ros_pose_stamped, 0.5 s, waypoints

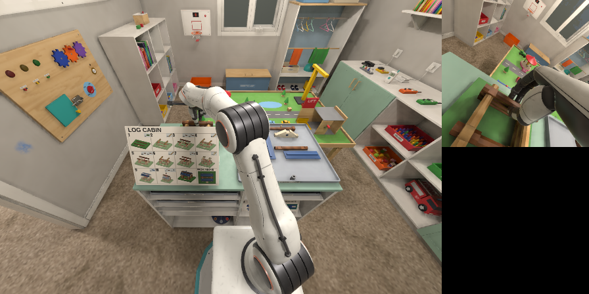R 768 305 104, 1 -1 -100, 100 -5 1, 17, tips 21 46 176, 34 84 178, 8 85 177, -14 60 80, -31 59 72. Base. Head 0 48. Camera 21 158 692, 67 0 -74, 0 -100 0
pose: {position: {x: 0.7678, y: 0.3055, z: 0.1043}, orientation: {x: 0.723, y: 0.691, z: 0.001, w: 0.005}}
gripper: {position: 0.0170}
thumb: {thumb_x: 0.0209, thumb_y: 0.0461, thumb_z: 0.1760}
index: {index_x: 0.0343, index_y: 0.0839, index_z: 0.1782}
middle: {middle_x: 0.0085, middle_y: 0.0849, middle_z: 0.1775}
ring: {ring_x: -0.0144, ring_y: 0.0600, ring_z: 0.0796}
little: {little_x: -0.0312, little_y: 0.0592, little_z: 0.0723}
base: {forward: 0.0000, left: 0.0000, turn_left: 0.000}
head: {pan: 0.001, tilt: 0.837}

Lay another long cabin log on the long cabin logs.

pose: {position: {x: 0.7677, y: 0.3054, z: 0.1043}, orientation: {x: 0.723, y: 0.691, z: 0.001, w: 0.005}}
gripper: {position: 0.0251}
thumb: {thumb_x: 0.0206, thumb_y: 0.0415, thumb_z: 0.1764}
index: {index_x: 0.0343, index_y: 0.0886, index_z: 0.1783}
middle: {middle_x: 0.0087, middle_y: 0.0892, middle_z: 0.1776}
ring: {ring_x: -0.0144, ring_y: 0.0591, ring_z: 0.0797}
little: {little_x: -0.0306, little_y: 0.0591, little_z: 0.0723}
base: {forward: -0.0001, left: 0.0000, turn_left: 0.000}
head: {pan: -0.001, tilt: 0.836}
